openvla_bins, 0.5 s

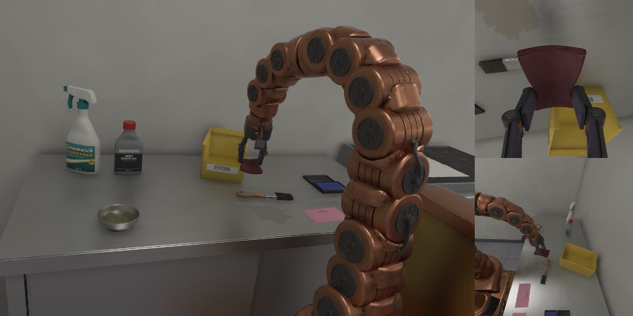R 39 1 1062, -16 77 62, -99 -12 -12, 45. Camera 493, 14 -93 -33

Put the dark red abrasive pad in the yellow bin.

106 74 202 137 134 137 119
